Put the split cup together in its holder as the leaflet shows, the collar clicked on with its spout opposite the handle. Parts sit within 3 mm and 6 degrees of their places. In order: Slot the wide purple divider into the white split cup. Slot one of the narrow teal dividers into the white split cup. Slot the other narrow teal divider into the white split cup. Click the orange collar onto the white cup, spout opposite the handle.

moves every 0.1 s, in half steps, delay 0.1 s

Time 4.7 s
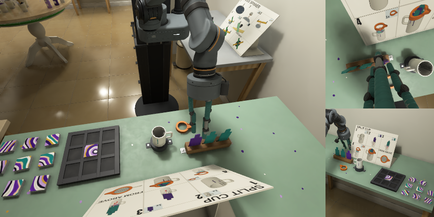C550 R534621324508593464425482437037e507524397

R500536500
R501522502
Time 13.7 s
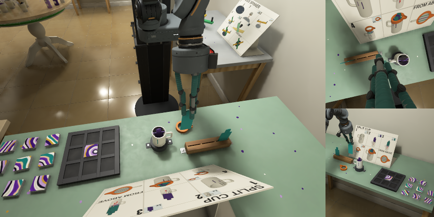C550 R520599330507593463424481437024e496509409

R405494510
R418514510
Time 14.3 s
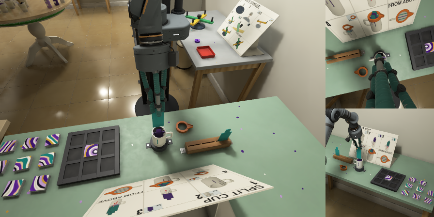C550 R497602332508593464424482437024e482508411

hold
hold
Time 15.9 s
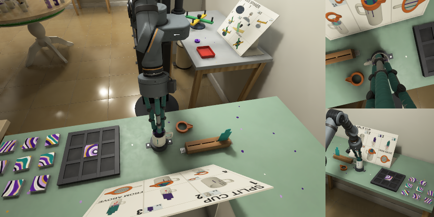C550 R497625332507593463424481437024e483516402

hold
hold
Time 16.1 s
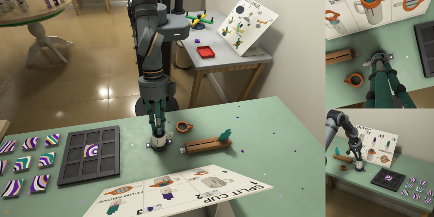C550 R497627332508593463424481437024e483517401

hold
R500500500500500500513
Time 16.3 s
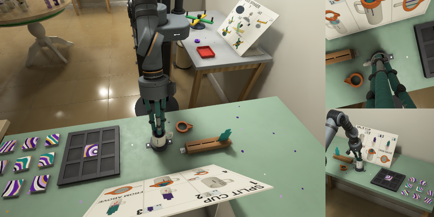C550 R497627332508593463424481437024e483517401

hold
hold
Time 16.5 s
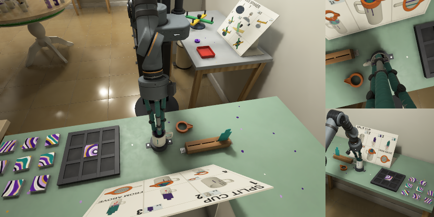C550 R497627332508593463424481437025e483517401

hold
hold
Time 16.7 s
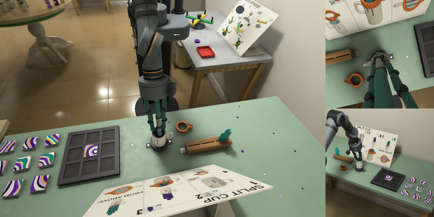C550 R497627332508593463424481437037e483517401

R500498500
R500492500
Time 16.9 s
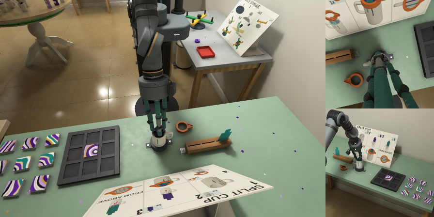C550 R497627332508593463424481437037e483517401

R500472500
R504450500
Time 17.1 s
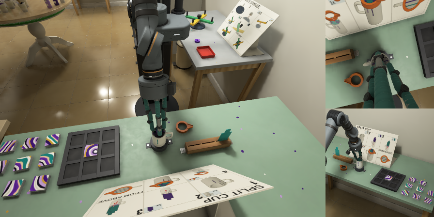C550 R497625332508593463424481437037e483516402

R527438500
R553440499
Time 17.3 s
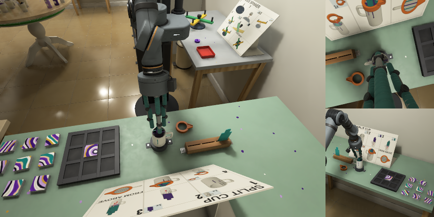C550 R497621332508593463424481437037e483514404

R580464495
R599488495
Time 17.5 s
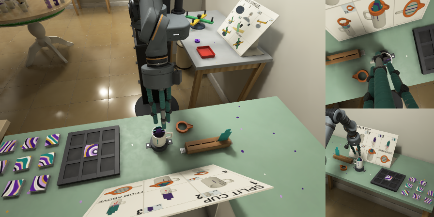C550 R503614332508593463424481437037e486511406

R607500493
R608502495
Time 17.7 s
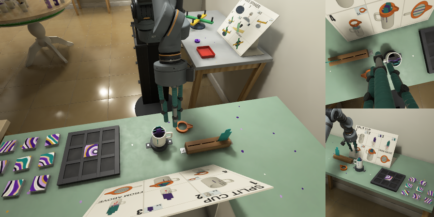C550 R516612332508593463424481437037e497512406

R607502496
R607500496
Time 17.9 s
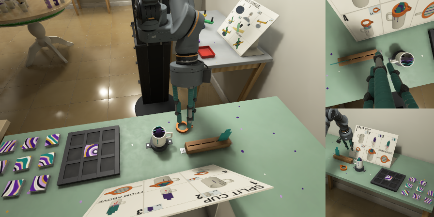C550 R525613331507593463424481437037e501513405

R607500496501500502500
R607502496
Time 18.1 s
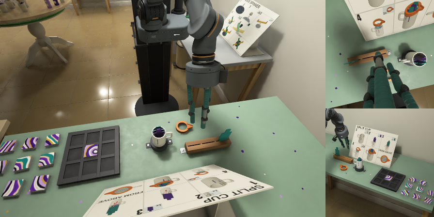C550 R539613331507593464424481437037e513517404

R604506495500498500500
R598514495
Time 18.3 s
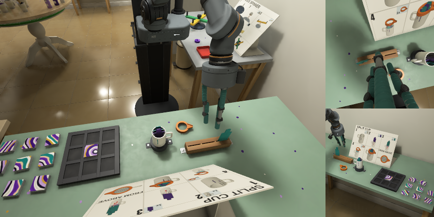C550 R551613331506593464424481437037e521520403

R569540496
R537564498
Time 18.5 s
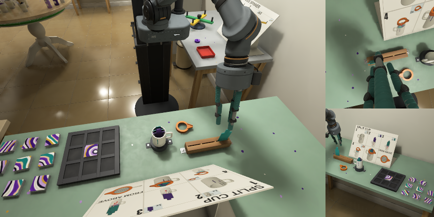C550 R561615330507593464425481437037e527525402

R512562497
R501546497
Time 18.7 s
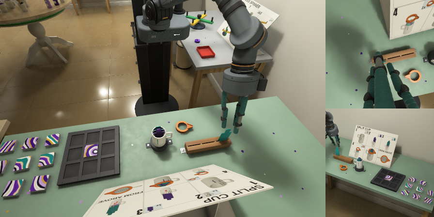C550 R564623330506593465425481437037e529529400

R500524500
hold
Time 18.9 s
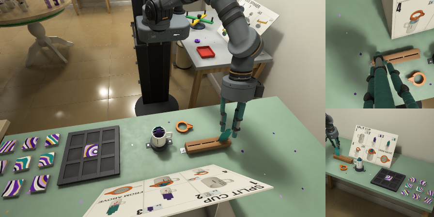C550 R564626330507593464425481437037e530530399

hold
hold
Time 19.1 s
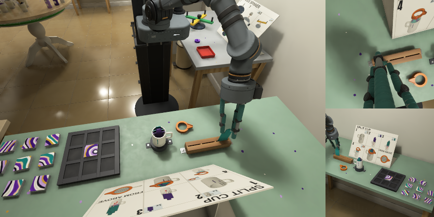C550 R564627330507593464425481437037e530530399

R498500501500500500482
hold
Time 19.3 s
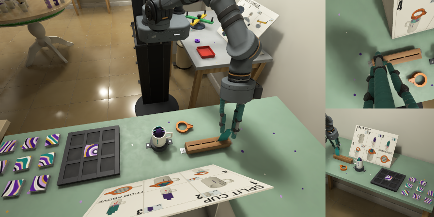C550 R564627330507593464425481437037e530530399

R500500500
hold
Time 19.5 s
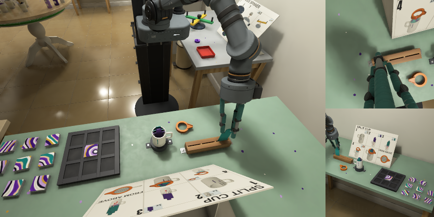C550 R564627330507593464425481437031e530530399

hold
hold
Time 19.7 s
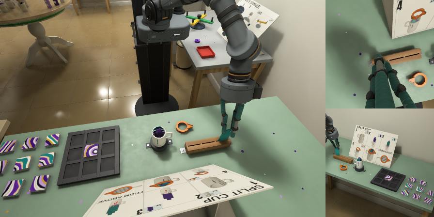C550 R564627330507593464425481437024e530530399

R500496500500500500493
R500476500500500500504
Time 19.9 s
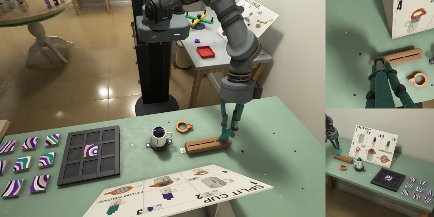C550 R564627330507593464425481437024e530530399

R497454499
R488438499
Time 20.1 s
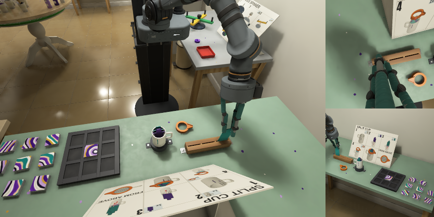C550 R564624330507593464425481437024e529527401

R473432500
R444442498
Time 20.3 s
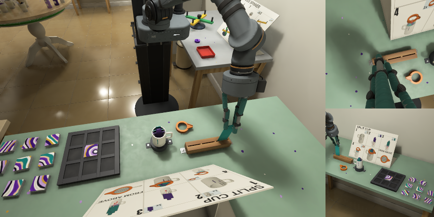C550 R563619330507593464425481437024e528525401

R417456498
R405462497
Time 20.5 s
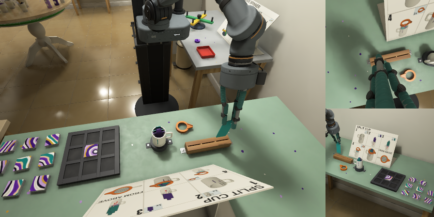C550 R558612330507593464425481437024e523521403

R403462497
R406464498
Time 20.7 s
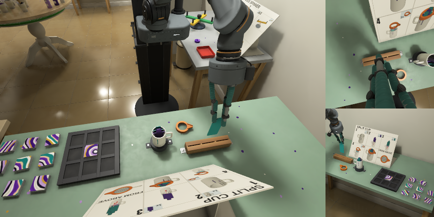C550 R547607329507593463425481437024e516517404

R406464498
R403464497
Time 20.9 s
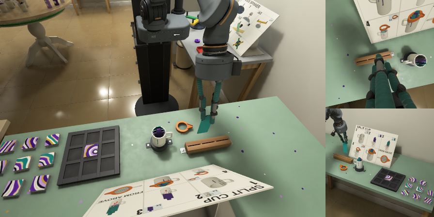C550 R537603329507593464425481437024e508513406

R403466496
R403474496
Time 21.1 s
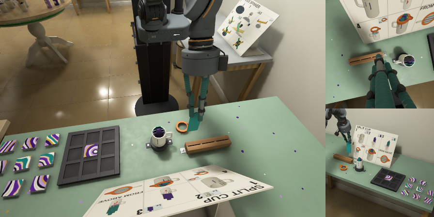C550 R527599328507593464425481437024e501511407

R403484496
R403498497
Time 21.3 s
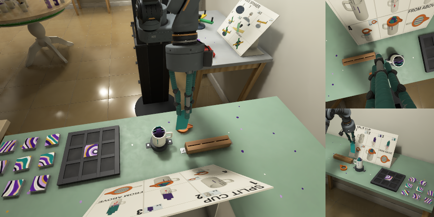C550 R516596328507593464425481437024e495509408

R414510497
R445526497e462508494
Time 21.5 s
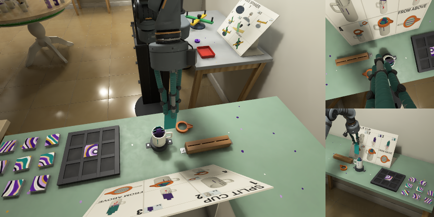C550 R505596327507593464425481437024e489508409

R479536499
R497526499
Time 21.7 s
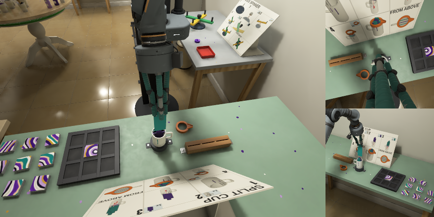C550 R498598327507593464425482437024e484509408

hold
hold
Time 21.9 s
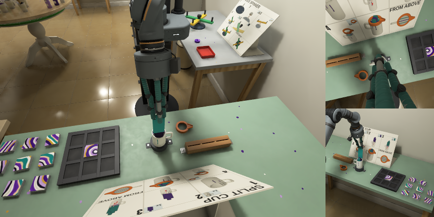C550 R498602327507593464425481437024e484510407

hold
R500506500
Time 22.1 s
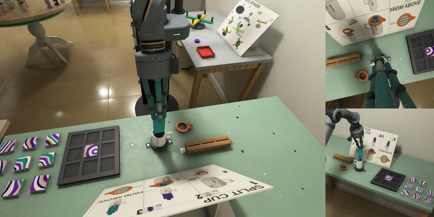C550 R498601327507593464425481437024e484510407

R500512500497502499500
R501516502
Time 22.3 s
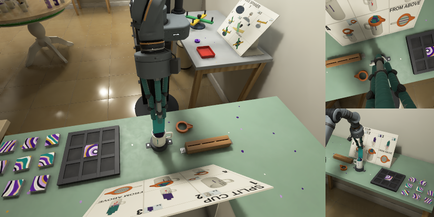C550 R498602327507593464425481437024e484510407

R499514503499500498500
R500516500
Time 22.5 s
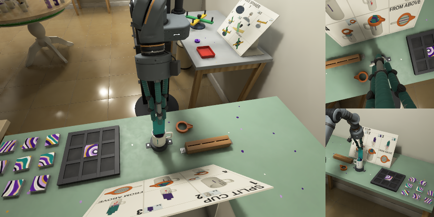C550 R498604327507593463424481438024e483510407

R500518500
R500526500
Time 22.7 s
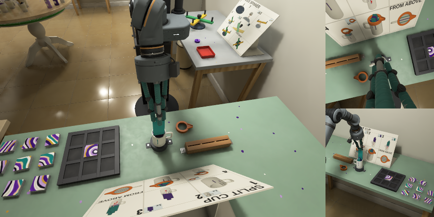C550 R498605327508593463424482437024e483511406

R500536500
R500550500
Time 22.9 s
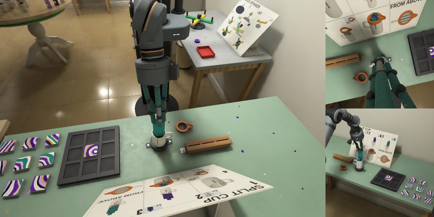C550 R498608327508593463424482437024e483512406

R500560500
R500560500
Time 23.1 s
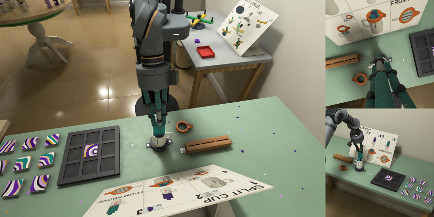C550 R498613327508593463424482437024e483514403

R500554500
R500540500
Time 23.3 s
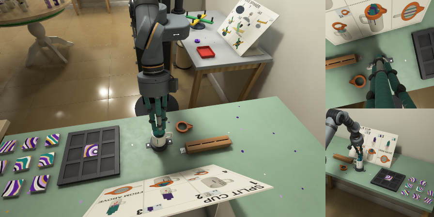C550 R498620327508593463424482437024e484516401

R500528500
R500514500
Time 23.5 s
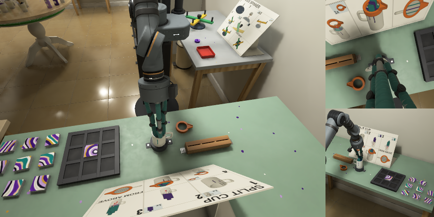C550 R498626327508593463424482437024e484519398

hold
hold
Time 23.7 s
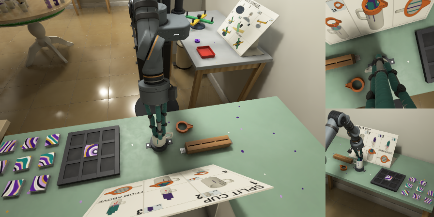C550 R498627327508593463424482437024e484520398

R500500500500500500540
R500500500500500500540
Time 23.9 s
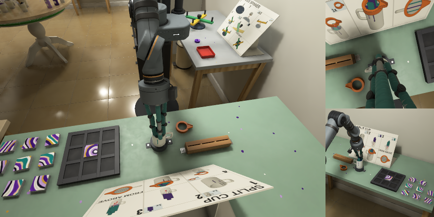C550 R498627327508593463424482437024e484520398

R500500500500500500540
R500500500500500500540
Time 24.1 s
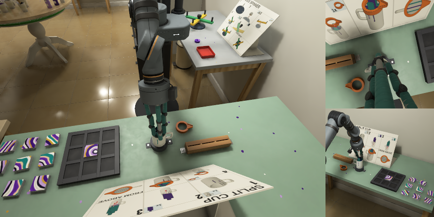C550 R498627327508593463424481437034e484520398

R500500500500500500540
R500500500500500500540
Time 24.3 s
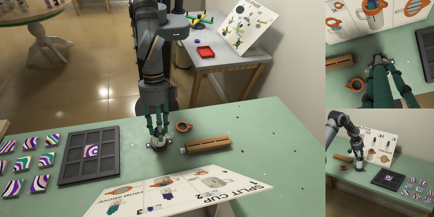C550 R498627327508593463424481437051e484520398

R500500500500500500532
hold
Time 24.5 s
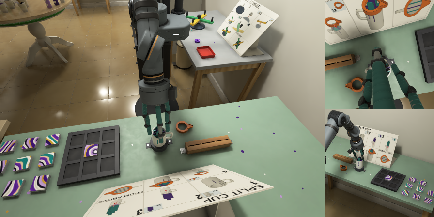C550 R498627327508593463424481437073e484520398

hold
hold
